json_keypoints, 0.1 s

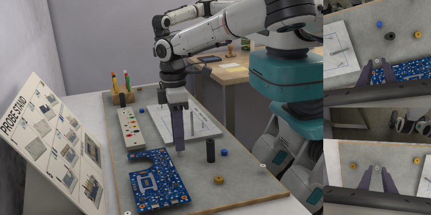R 408 -352 54, 0 0 -100, 0 100 0, 30. L 450 234 53, 0 0 -100, 0 100 0, 30. Base. Camera 550 1031 461, -7 -93 -35, -99 11 -9
{"right": {"points": [407.7, -352.3, 174.0, 407.5, -376.8, 53.9, 407.6, -326.8, 54.1]}, "left": {"points": [449.7, 234.3, 173.4, 449.6, 259.5, 53.5, 449.7, 209.4, 53.4]}, "base": [0.0, 0.0, 0.000]}

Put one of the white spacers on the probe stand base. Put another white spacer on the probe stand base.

{"right": {"points": [407.6, -352.2, 167.0, 407.5, -376.8, 46.9, 407.6, -326.8, 47.1]}, "left": {"points": [449.6, 234.3, 167.4, 449.6, 259.5, 47.5, 449.7, 209.4, 47.4]}}
